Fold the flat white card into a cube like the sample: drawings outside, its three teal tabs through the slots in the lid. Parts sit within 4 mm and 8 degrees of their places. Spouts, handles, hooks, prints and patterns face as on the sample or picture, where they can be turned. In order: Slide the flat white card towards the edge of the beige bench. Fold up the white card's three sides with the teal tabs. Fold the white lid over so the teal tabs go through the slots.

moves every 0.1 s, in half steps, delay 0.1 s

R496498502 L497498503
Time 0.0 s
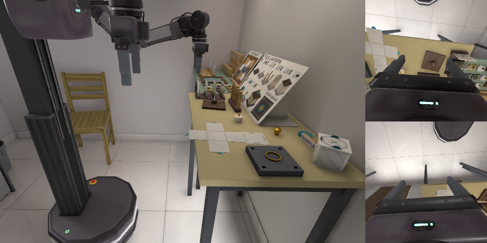C527 R470530367500600500496500600110e403437343 L519548484500600500496500600110e436521504

B502499495
B508495483
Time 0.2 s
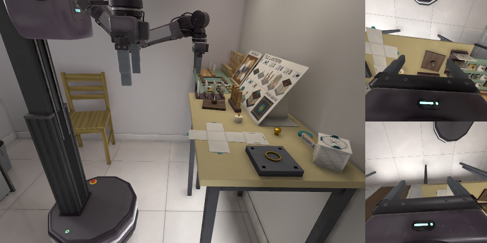C527 R470530366500600500496500600110e403437343 L520548484500600500496500600110e436521504

B516490467
B524486452
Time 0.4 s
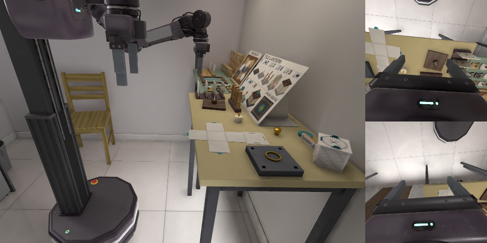C527 R468529363500600500500500600110e402437341 L522548479500600500500500600110e438521501

B529483441
B532481435
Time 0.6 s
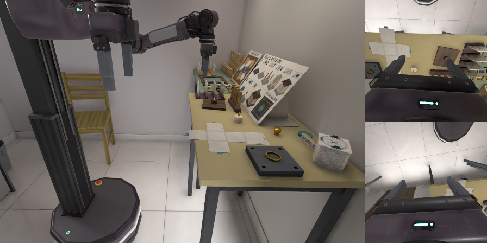C527 R466530351500600500508500600110e399437337 L528548463500600500508500600110e446520494

L496498498 B532480433
B531480435
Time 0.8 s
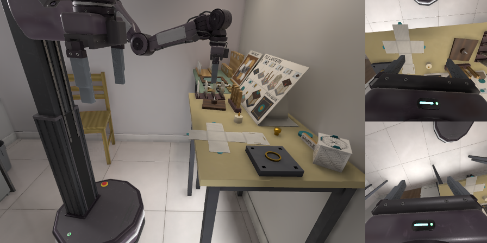C527 R463530337499600500518500598110e393437330 L536549442500600500518500598110e456520482

B527483442
B522486454
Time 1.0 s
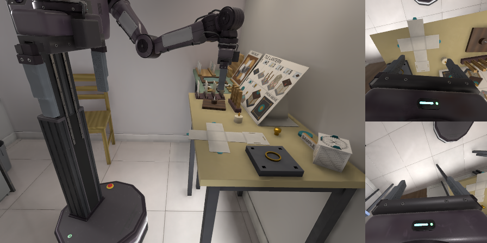C527 R456530324500600500527500596110e386437324 L540549421500600501527500596110e464521469

B515491468
B507496485
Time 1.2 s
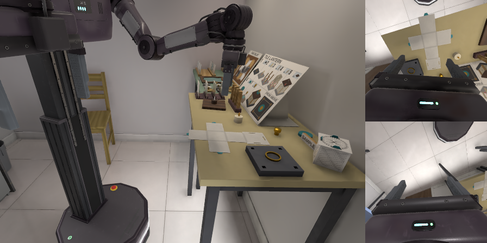C527 R451530316500600501534499594110e380437320 L540548407500600501534499594110e469521458

hold
hold
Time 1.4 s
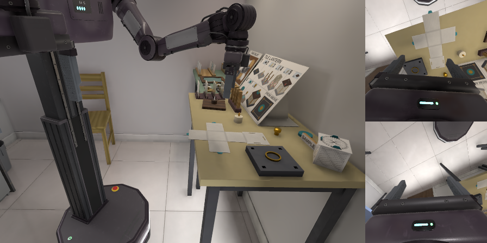C527 R450530314500600501535500594110e378437319 L541549403500600501535499594110e471521454

hold
hold
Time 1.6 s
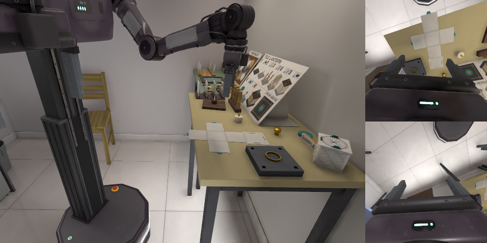C527 R450530316500600500535500594110e378437319 L540548406500600501535499594110e471521455

hold
hold
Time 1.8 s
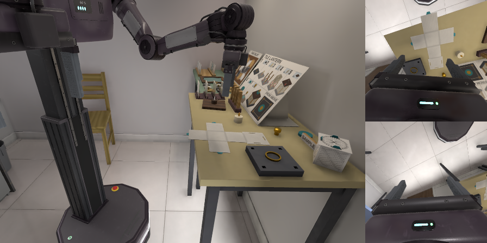C527 R450530316500600500535500594110e379437319 L540548405500600500535500594110e471521455

hold
hold
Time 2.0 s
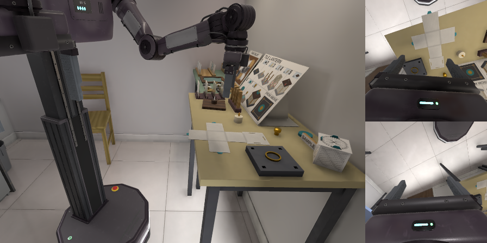C527 R450530314500600500535500594110e379437319 L541549404500600501535500594110e471521455

hold
hold
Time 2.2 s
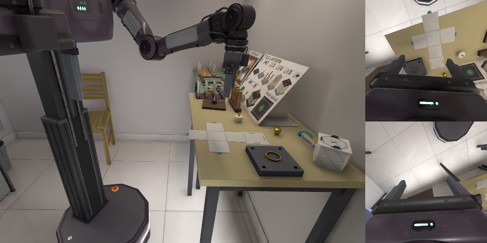C527 R450530315500600500535500594110e379437319 L541549405500600500535500594110e471521455

R497504503 L499504501
R499518501e508516500 L499518501e506512497
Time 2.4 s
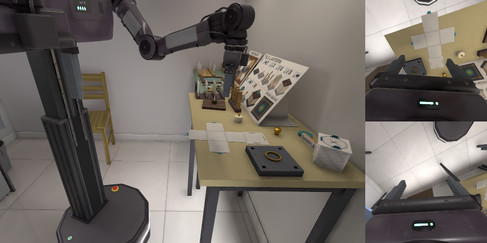C527 R450530315500600500535500594110e379437319 L541549405500600500535500594110e471521455

R499534501e508534500 L499534501e504530499
R499544501e508542500 L499546501e504540501
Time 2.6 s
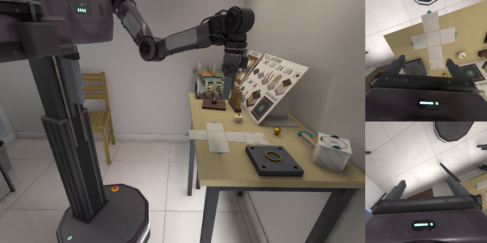C527 R450533315500600500535500594110e379438319 L541552405500600500535500594110e471522455

R499548501e510542499 L500548503e504540501
R497544503e507542499 L499546504e503540500
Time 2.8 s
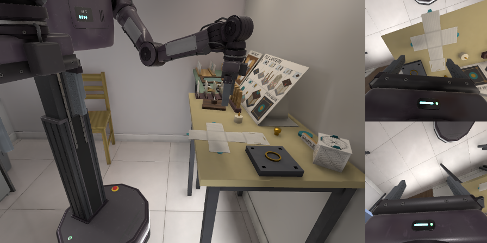C527 R450539315500600500535500594110e379443319 L541557404500600500535500594110e471527455

R496540504e506540500 L496540504e504538499
R496536504e506538500 L497536503e504536499
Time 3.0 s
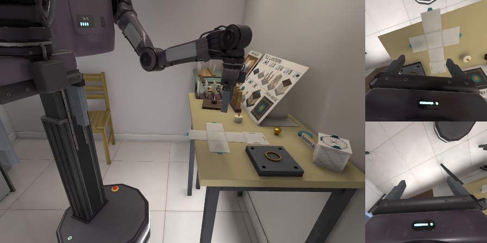C527 R450544315500600500535500594110e379448319 L541562405500600500535500594110e471532455

R497536503e508538500 L497536503e504534499
R500534503e508536500 L499534504e506534497
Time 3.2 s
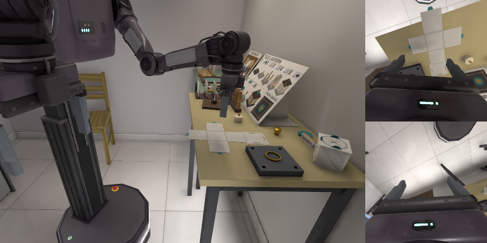C527 R450548315500600500535500594110e379453319 L541567405500600500535500594110e471537455

R500526503e506534503 L500526503e507532496
L499510501
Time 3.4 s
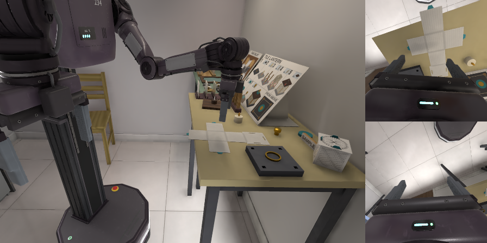C527 R450552315500600500535500594110e379457319 L541571405500600500535500594110e471541455

R497498503
hold
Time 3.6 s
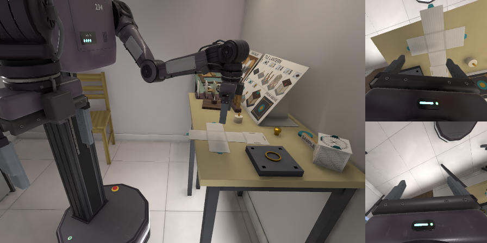C527 R450553315500600500535500594110e379460319 L541571404500600500535500594110e471544455

hold
hold
